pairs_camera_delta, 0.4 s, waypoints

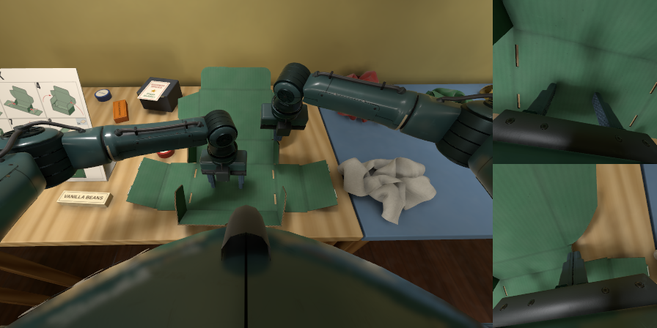R 91 -80 620, 0 38 93, 100 3 -1, 0. L -54 55 609, 0 61 79, 100 3 -2, 67. Base. Head 0 52. Camera 528, 0 -62 -79

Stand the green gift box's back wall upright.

R: position x=-1 y=+42 z=-27 rotation rx=+5.5 ry=+0.4 rz=-0.7 grip=+5 | L: position x=-1 y=+14 z=+14 rotation rx=-0.6 ry=+0.1 rz=+0.3 grip=+1 | base forward=+0 left=+0 turn_left=+0.0 | head pan=+0.0 tilt=-0.1
